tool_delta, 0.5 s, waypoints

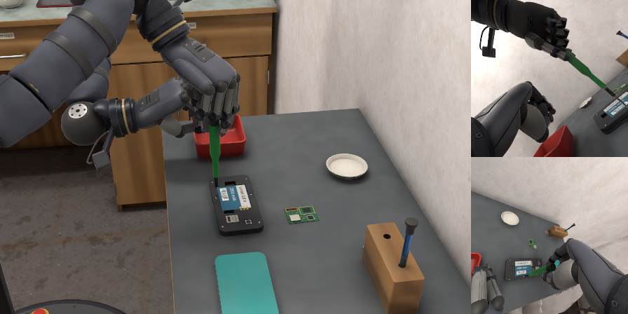R -34 465 779, 0 100 -8, 90 -3 -43, 3, tips 16 34 124, 16 59 125, 6 45 63, -10 43 56, -22 42 50. L -33 527 894, 85 49 19, -51 86 6, 0, tips 21 -44 80, 18 -48 125, 6 -43 74, -10 -40 67, -22 -39 60. Base. Camera 1489, 0 56 83, 100 1 0

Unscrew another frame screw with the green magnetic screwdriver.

R500499504500500500497t501519493i503482493m500500500r500499500l500500500 L500500500t500500499i500500500m500500500r500500500l500500500 B500500500
